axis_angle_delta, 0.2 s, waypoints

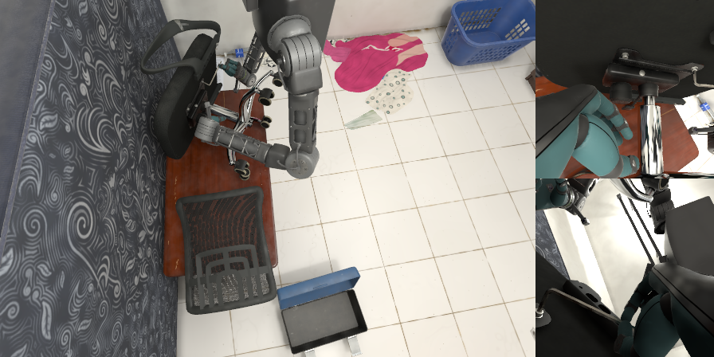R 222 -157 725, 77 -27 58, -28 67 69, 0, tips 18 38 106, 19 51 109, 7 45 63, -10 43 56. L 289 93 697, -69 -38 -62, -73 42 55, 22, tips 15 -28 124, 21 -66 126, 4 -66 125, -12 -66 122. Base. Camera 322 794 1839, -12 -32 -94, -95 32 1

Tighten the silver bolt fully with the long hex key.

right position: -0.4 0.5 0.2; rotation: -0.68 0.73 -0.12 2.1; thumb: 0.4 1.8 -1.3; index: 0.3 -1.5 -1.1; middle: 0.0 0.0 0.1; ring: 0.0 0.0 0.0
left position: -0.1 0.0 0.0; gripper: 2.2; thumb: 0.0 0.0 0.0; index: 0.0 0.0 0.0; middle: 0.0 0.0 -0.1; ring: 0.0 0.1 0.0
base: 0.0 0.0 0.0
